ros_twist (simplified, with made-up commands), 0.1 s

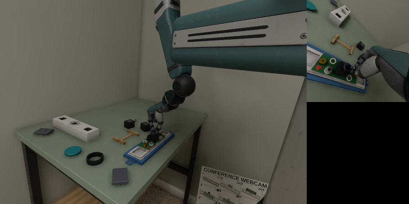R 374 34 852, 2 -7 -100, 99 16 1, 1, tips 16 35 124, 16 57 126, 7 45 62. Base. Camera -107 387 1133, 79 -55 -26, -55 -83 8

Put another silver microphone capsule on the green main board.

twist: {linear: {x: -0.025, y: -0.011, z: 0.038}, angular: {x: 0.00, y: 0.00, z: 0.00}}
gripper: {position: 0.000}
thumb: {thumb_x: 0.000, thumb_y: 0.000, thumb_z: 0.000}
index: {index_x: 0.000, index_y: 0.000, index_z: 0.000}
middle: {middle_x: 0.000, middle_y: 0.000, middle_z: 0.000}
cmd_vel: {linear: {x: 0.000, y: 0.000}, angular: {z: 0.00}}
